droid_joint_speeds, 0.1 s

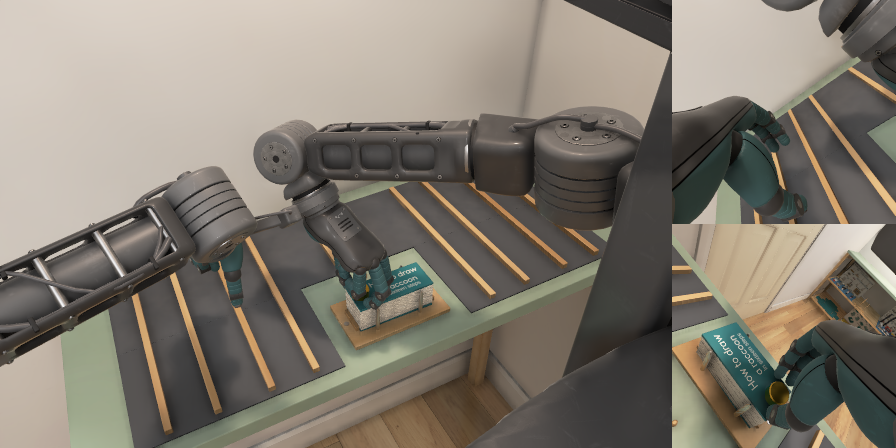R joints 85 -8 -98 45 109 -115 -154, 506 23 892, -1 2 -100, -87 -48 0, 31, tips 15 24 124, 24 70 125, 6 70 125, -10 40 66. L joints 88 56 -93 120 50 -76 77, 536 199 947, 2 1 -100, -99 -12 -2, 61, tips 15 -9 124, 24 -85 125, 6 -85 125, -10 -40 66. Torso joints 376. Base. Camera -22 193 1469, 75 -20 -63, -31 -95 -6

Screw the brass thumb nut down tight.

[0.00, 0.03, 0.02, 0.07, -0.04, 0.05, -0.03, 0.69, 0.000, 0.000, 0.000, 0.000, 0.000, 0.000, 0.000, 0.000, 0.000, 0.000, 0.000, 0.000, 0.00, 0.00, 0.00, 0.00, 0.00, 0.00, 0.00, 0.37, 0.000, 0.000, 0.000, 0.000, 0.000, 0.000, 0.000, 0.000, 0.000, 0.000, 0.000, 0.000, 0.000, 0.000, 0.000, 0.00]
